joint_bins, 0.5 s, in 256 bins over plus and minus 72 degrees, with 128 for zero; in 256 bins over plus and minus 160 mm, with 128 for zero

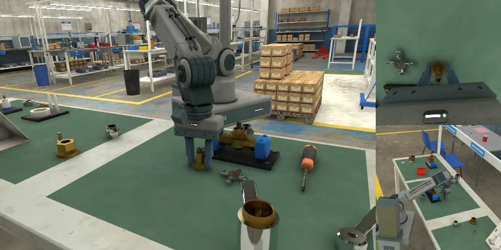R joints 79 54 53 96 -50 57 -130, 454 -378 17, 1 0 -100, -84 -54 -1, 36. Torso joints 535. Base. Camera 964 -731 325, -80 51 -32, 54 84 -4

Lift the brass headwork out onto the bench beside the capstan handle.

128 128 128 128 128 128 128 113 128 128 128 128
